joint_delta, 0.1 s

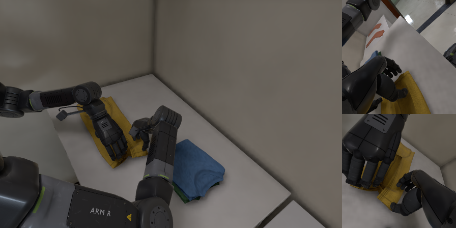R joints 40 23 -47 84 72 -71 -42, 449 -40 49, -8 6 -100, 17 98 4, 45, tips 15 16 124, 21 77 125, 4 77 125, -13 77 122, -27 79 110. L joints 26 20 -46 108 55 -77 -46, 342 -8 52, 13 -3 -99, 13 99 -1, 45, tips 15 -17 124, 21 -77 126, 4 -77 125, -13 -77 122, -28 -79 110. Torso joints 340. Base. Camera 86 -498 682, 58 51 -64, 70 -71 8

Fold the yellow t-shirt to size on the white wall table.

R498500500498500502498501t500500500i500500500m500500500r500500500l500500500 L509492490484503499480501t500500500i500500500m500499500r500500500l500500500 B500500500
